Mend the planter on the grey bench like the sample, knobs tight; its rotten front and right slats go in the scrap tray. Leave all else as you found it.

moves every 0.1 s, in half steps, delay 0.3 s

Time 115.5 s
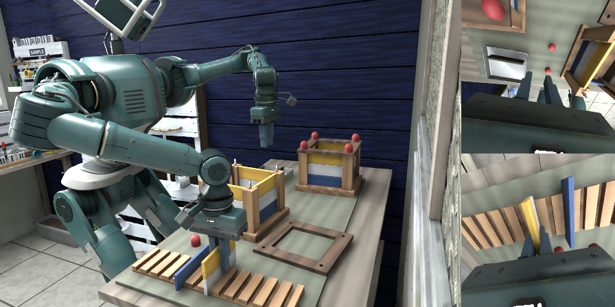C515 R491603401500600500412500547008e423519387 L528567514500600500442500418026e521499587

R500438534500502500500
R502424562500504500500e504460502
R500420584e518456508
R500418600500504502500
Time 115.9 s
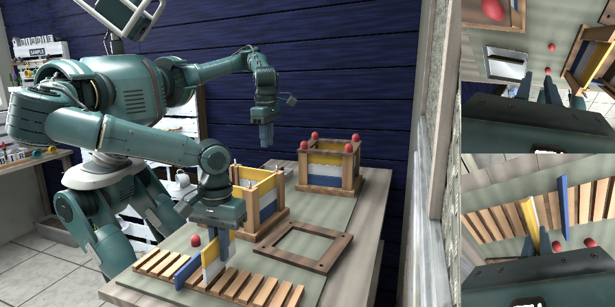C515 R491597403500600500412500547008e422517387 L528567514500600500442500418026e521499587

R499418606500506500500
R499422606502506500500
R499428606502506500500
R501444606
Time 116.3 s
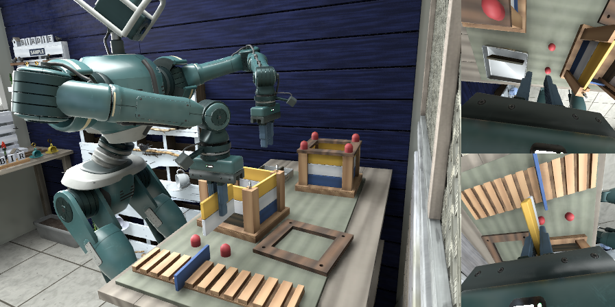C515 R491579422500600500414500550008e425508388 L528567514500600500442500418026e521499587

R501460606500504502500e560470542
R501480606500506502500e562472548
R499494606500506500500
R499500604502504500500
